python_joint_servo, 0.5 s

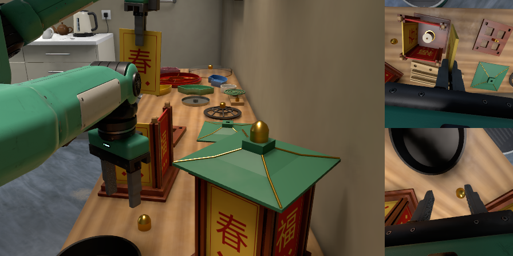R joints 89 41 -95 123 -94 85 -148, 459 -134 130, 0 1 -100, -77 64 1, 56. L joints 122 50 -97 115 119 -99 56, 459 220 363, -7 1 -100, 18 98 0, 3. Torso joints 595. Base. Camera 582 -688 472, 1 93 -36, 100 -1 0
right.servo_j([1.560, 0.721, -1.661, 2.147, -1.632, 1.485, -2.588])
right.gripper.move(0.056)
left.servo_j([2.137, 0.869, -1.701, 2.011, 2.085, -1.732, 0.971])
left.gripper.move(0.003)
torso.move(0.595)
base.move(0.000, 0.000, 0.000)

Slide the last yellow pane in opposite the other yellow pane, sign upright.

left.servo_j([2.097, 0.794, -1.702, 1.977, 2.061, -1.693, 1.000])
left.gripper.move(0.000)
